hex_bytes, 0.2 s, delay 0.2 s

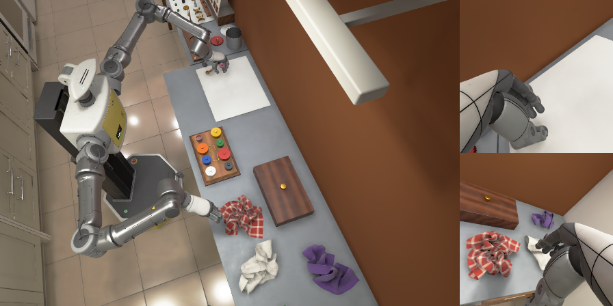R -144 1249 377, 0 100 0, 96 0 -27, 104, tips 9 -10 133, 25 112 135, 7 113 135, -11 113 131. L -101 1405 1272, 0 100 1, -94 0 -34, 21, tips 16 -32 134, 25 -69 135, 7 -69 135, -11 -43 71. Base. Camera 2366, -3 89 46, 100 3 0

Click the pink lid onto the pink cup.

8008008008008008000008008008008008008008008008008008008005FC71E8297FA81A77BCC4800800800800800800800800800800800800800800800
